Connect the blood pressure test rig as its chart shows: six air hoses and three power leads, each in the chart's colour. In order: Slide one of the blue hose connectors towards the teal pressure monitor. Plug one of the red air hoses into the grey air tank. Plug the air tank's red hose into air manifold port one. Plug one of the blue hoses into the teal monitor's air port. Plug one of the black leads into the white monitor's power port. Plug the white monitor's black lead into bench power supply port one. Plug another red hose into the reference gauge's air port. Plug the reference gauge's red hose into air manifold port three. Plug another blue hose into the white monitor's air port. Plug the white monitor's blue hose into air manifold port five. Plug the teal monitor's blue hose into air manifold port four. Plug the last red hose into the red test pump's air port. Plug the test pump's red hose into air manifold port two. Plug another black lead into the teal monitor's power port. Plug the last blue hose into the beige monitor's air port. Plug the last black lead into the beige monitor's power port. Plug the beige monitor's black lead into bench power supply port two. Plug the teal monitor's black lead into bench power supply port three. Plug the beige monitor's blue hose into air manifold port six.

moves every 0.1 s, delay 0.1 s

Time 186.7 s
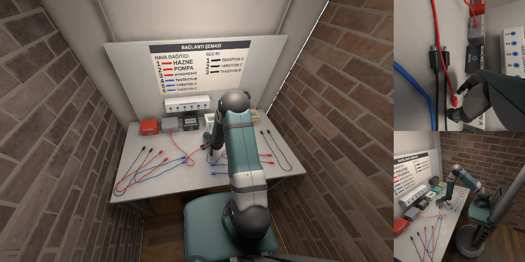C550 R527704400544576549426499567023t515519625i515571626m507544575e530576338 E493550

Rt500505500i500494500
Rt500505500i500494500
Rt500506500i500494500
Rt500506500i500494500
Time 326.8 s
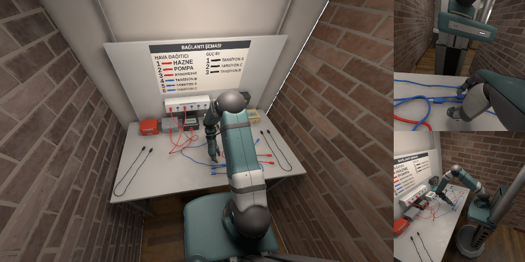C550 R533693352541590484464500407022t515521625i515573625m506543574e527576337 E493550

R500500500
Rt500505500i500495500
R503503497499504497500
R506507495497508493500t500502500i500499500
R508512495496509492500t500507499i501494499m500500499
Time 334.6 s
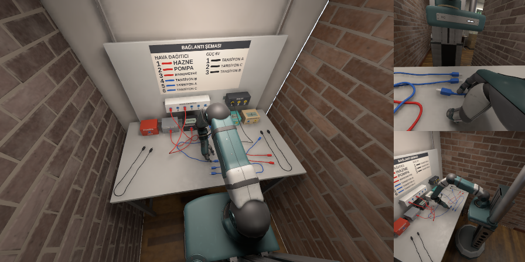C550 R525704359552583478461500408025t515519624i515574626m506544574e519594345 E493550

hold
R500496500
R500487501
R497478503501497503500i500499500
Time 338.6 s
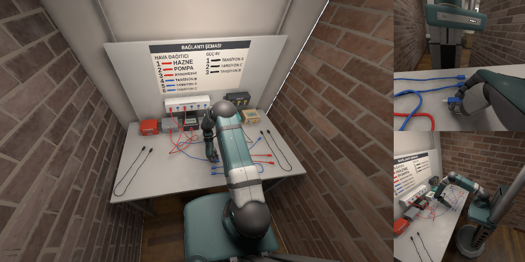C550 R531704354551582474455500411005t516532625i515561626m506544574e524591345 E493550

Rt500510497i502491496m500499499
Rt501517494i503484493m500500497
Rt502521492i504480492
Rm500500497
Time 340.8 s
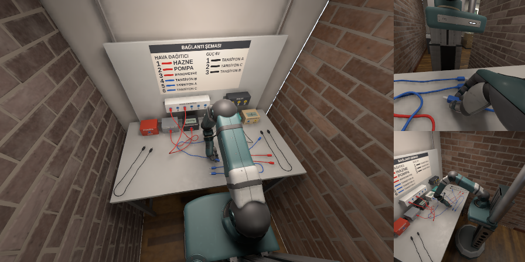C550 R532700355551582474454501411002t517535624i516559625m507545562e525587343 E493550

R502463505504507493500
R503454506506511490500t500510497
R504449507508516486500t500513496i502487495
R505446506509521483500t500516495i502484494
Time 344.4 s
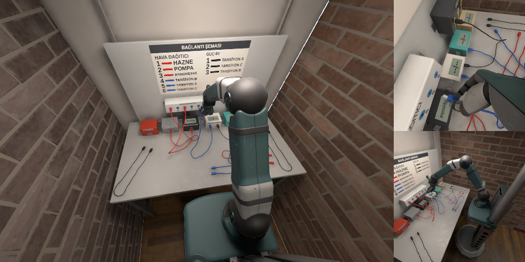C550 R506657422439564547571570498001t518536624i516558625m507545562e529557321 E493550

R499503511
R500501504t500515495i503483494
R500500501501500500500t499509497i502489496
hold
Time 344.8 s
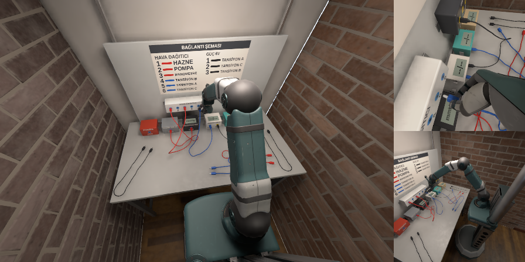C550 R505657425439563547571570498002t518535624i516559625m507545562e529559323 E493550

hold
R499500501i502489496
R498499502
R497499504
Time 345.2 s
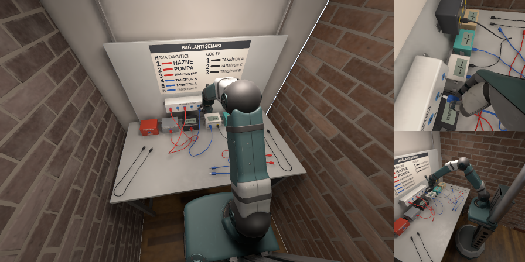C550 R505657426438563547571570498002t518535624i516559625m507545562e528559323 E493550

R497500504
R498500504500499500500
R498499505
R499499505500500500500
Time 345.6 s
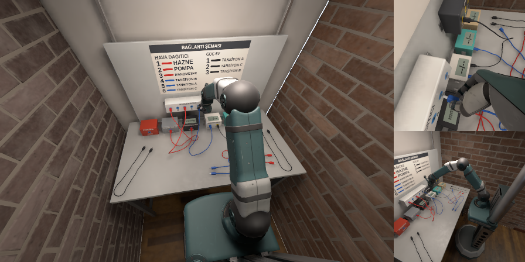C550 R504657428438563547571570499002t518535624i516559625m507545562e528560325 E493550

R500499503
R500500502
R500501502500499500500
R500501503500498499500
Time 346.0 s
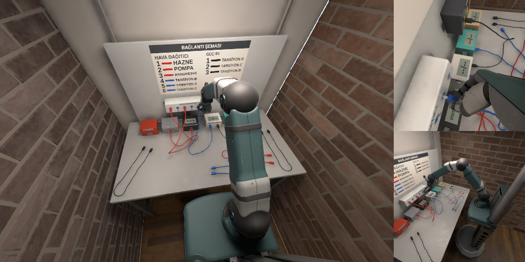C550 R504657429438563547571570499002t518535624i516559625m507545562e528561326 E493550

R501500503500496498500
R501499504502497499500
R500499505506500501500t500512496i502486495
R500499504506501502500t501515495i503484494
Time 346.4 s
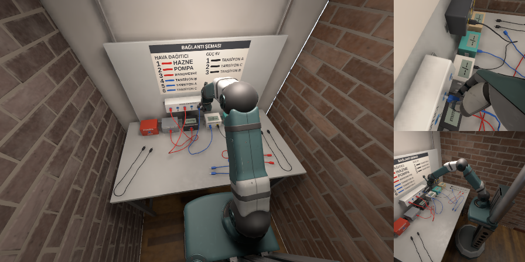C550 R504657430437562547572569504002t516535624i516559625m507545562e528561326 E493550

Rt502517495i503482493
Rt503519493i504479491
R499500503t503521492i504477490
Rt503522491i504476489
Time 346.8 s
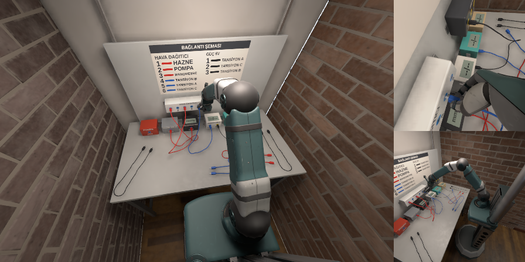C550 R504657431437561549571570505001t517536624i518559625m507545562e528561326 E493550

hold
hold
R499499501
hold
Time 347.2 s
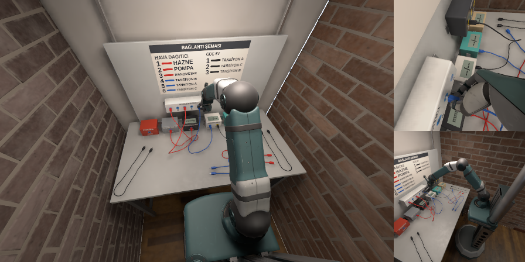C550 R504657431437561549571570505001t517536624i518559625m507545562e528561326 E493550

Rt503524490i503473487
R498499503t505534483i506464479
R497499505501501501500t505535482i506463478
R496499506t506536481i508463478
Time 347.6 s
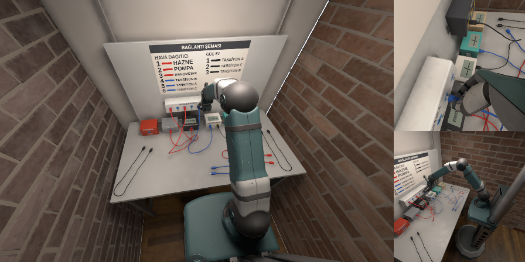C550 R504657431437560549571570505000t516536624i516558625m507545562e528561326 E493550

R497499508
R496498510
R495498511i508463478
R495498511t505536480i508463479
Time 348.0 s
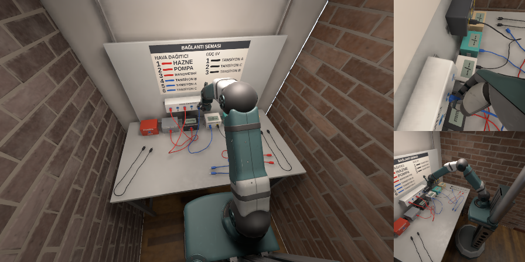C550 R503656432437561549571570504000t515537623i516559625m507545562e527562327 E493550

R495498512
R495499511
hold
R497500503
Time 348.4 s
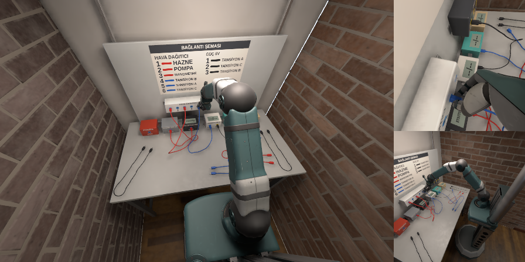C550 R503656434437560549571570504000t512539622i515561626m507545562e527563328 E493550

R499502501
R500502498
R500502497
R500502497
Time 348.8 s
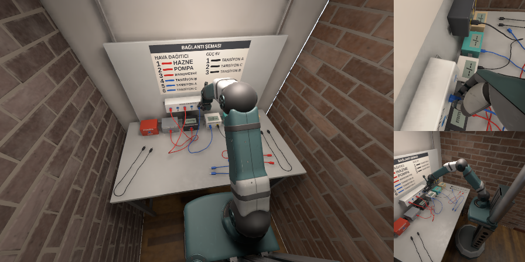C550 R504657433437560550571570505000t514538623i516560626m507545562e528562326 E493550

R501501497
R501501498
hold
Rt504531484i506467482
Rt501514495i502485495
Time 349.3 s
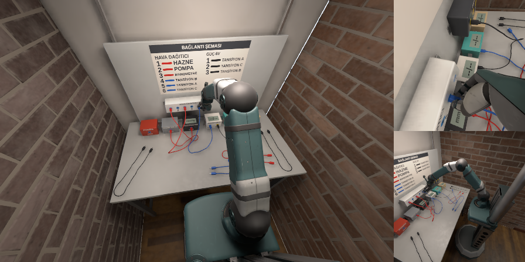C550 R504657433437560550571570505000t514538623i516560626m507545562e528562326 E493550

Rt500499500i500501500
Rt500497500i499503500
Rt500496500i499505500
Rt500485500i499514499m500499504
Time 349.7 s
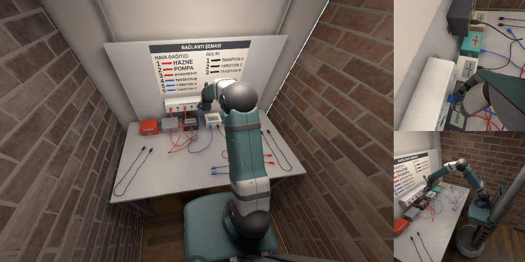C550 R504657432437560550571570505005t514534623i516563626m507545562e528562326 E493550

Rt501470500i500523499
Rt501471500i500524499m500499508
Rt500481500i500515500m500499507
Rt500493500m500500506
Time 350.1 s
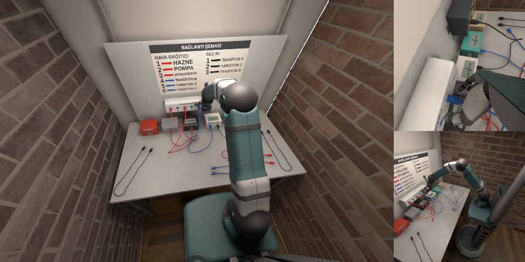C550 R504657432437560550571570505045t515505624i515588625m507543570e528562326 E493550

Rm500500504
hold
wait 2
R500499499
R505495493500500500500
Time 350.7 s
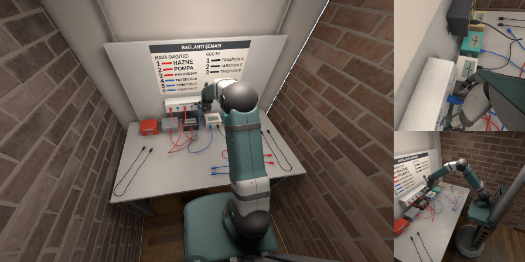C550 R504657432437560550571570505048t515504624i515589625m507543574e528562326 E493550

R511491484500501500500
R515489469500502500500
R516490455
R518494447501498498500
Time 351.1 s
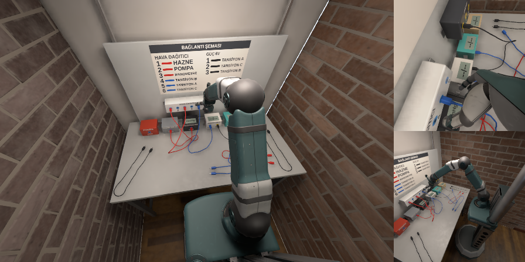C550 R509653422438560551571570504048t515504624i515589625m507543574e531553316 E493550

R522500446502493495500
R534505456505485489500
R545509470508477483500
R550510483509473478500
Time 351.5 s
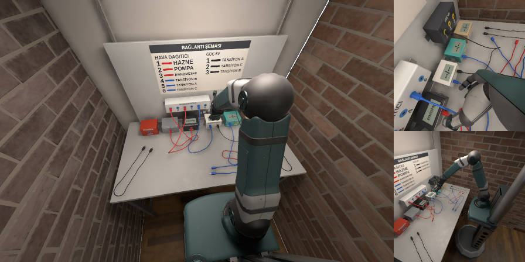C550 R521654402438564545577561520048t515504624i515589625m507543574e536545304 E493550

R551509492508473476500
R550507497507473474500
R549506500506473472500
R549504502505474471500
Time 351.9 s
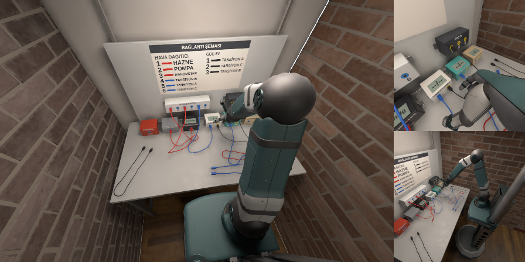C550 R542658398449580530577528557048t515504624i515589625m507543574e543545304 E493550

R548503503504475471500
R548503503503475470500
R548504502502476469500
R548503500500477468500
